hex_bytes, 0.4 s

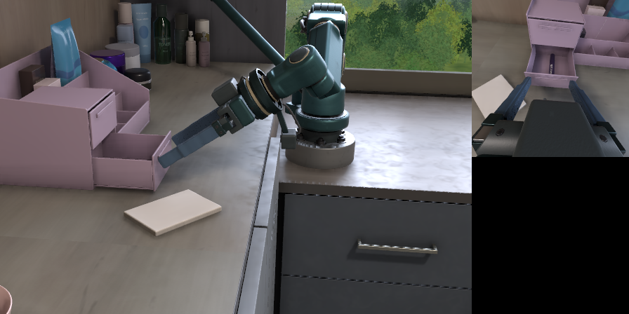R -89 318 836, -81 57 10, 12 0 99, 80. Camera 369, 0 37 93, 100 -1 0

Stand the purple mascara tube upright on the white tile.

97180C7FA8B660771B000
